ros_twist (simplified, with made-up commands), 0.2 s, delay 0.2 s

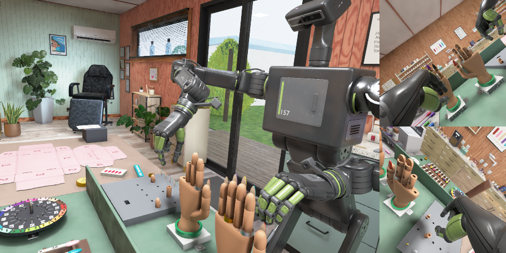R 508 -125 971, 1 1 -100, 99 13 2, 13, tips 15 27 124, 15 67 126, 6 43 74, -10 40 66, -21 39 59. L 451 177 940, 63 -19 -75, -72 21 -66, 8, tips 15 -36 124, 21 -58 125, 4 -58 125, -12 -58 122, -28 -60 109. Camera 858 461 1218, -57 -80 -21, -82 57 6

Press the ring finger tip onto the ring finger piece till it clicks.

right_twist: {linear: {x: -0.024, y: -0.193, z: -0.095}, angular: {x: 0.02, y: -0.01, z: -0.23}}
right_gripper: {position: 0.014}
right_thumb: {thumb_x: 0.000, thumb_y: 0.000, thumb_z: 0.000}
right_index: {index_x: 0.000, index_y: 0.000, index_z: 0.000}
right_middle: {middle_x: 0.000, middle_y: 0.000, middle_z: 0.000}
right_ring: {ring_x: 0.000, ring_y: 0.000, ring_z: 0.000}
right_little: {little_x: 0.000, little_y: 0.000, little_z: 0.000}
left_twist: {linear: {x: 0.000, y: 0.000, z: 0.000}, angular: {x: 0.00, y: 0.00, z: 0.00}}
left_gripper: {position: 0.008}
left_thumb: {thumb_x: 0.000, thumb_y: 0.000, thumb_z: 0.000}
left_index: {index_x: 0.000, index_y: 0.000, index_z: 0.000}
left_middle: {middle_x: 0.000, middle_y: 0.000, middle_z: 0.000}
left_ring: {ring_x: 0.000, ring_y: 0.000, ring_z: 0.000}
left_little: {little_x: 0.000, little_y: 0.000, little_z: 0.000}
